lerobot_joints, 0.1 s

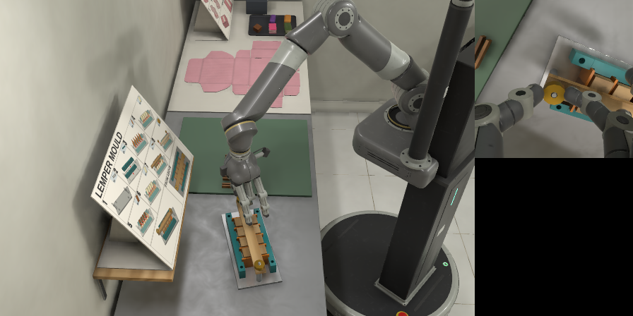R joints -45 41 28 95 -39 58 -97, 298 529 100, -1 0 -100, -96 28 1, 24, tips 0 -25 175, 30 94 176, 0 23 178, -30 96 176. Torso joints 710. Base. Camera -471 1307 1269, 52 -52 -68, -72 -70 -2
{"j1.pos": -45.3, "j2.pos": 41.1, "j3.pos": 27.7, "j4.pos": 95.3, "j5.pos": -38.6, "j6.pos": 58.1, "j7.pos": -97.1, "grip.pos": 16, "thumb_x.pos": 0.0, "thumb_y.pos": -24.5, "thumb_z.pos": 175.2, "index_x.pos": 30.3, "index_y.pos": 94.2, "index_z.pos": 176.0, "middle_x.pos": 0.0, "middle_y.pos": 22.5, "middle_z.pos": 177.5, "ring_x.pos": -30.3, "ring_y.pos": 96.3, "ring_z.pos": 175.7, "t1.pos": 709.8, "forward.pos": 0.0, "left.pos": 0.0, "turn_left.pos": 0.0}

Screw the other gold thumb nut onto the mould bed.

{"j1.pos": -49.2, "j2.pos": 40.0, "j3.pos": 22.3, "j4.pos": 95.3, "j5.pos": -34.0, "j6.pos": 57.0, "j7.pos": -73.6, "grip.pos": 6, "thumb_x.pos": 0.0, "thumb_y.pos": -18.1, "thumb_z.pos": 173.4, "index_x.pos": 30.3, "index_y.pos": 95.1, "index_z.pos": 175.8, "middle_x.pos": 0.0, "middle_y.pos": 11.3, "middle_z.pos": 174.4, "ring_x.pos": -30.3, "ring_y.pos": 95.9, "ring_z.pos": 176.0, "t1.pos": 709.7, "forward.pos": 0.2, "left.pos": 0.1, "turn_left.pos": 0.0}
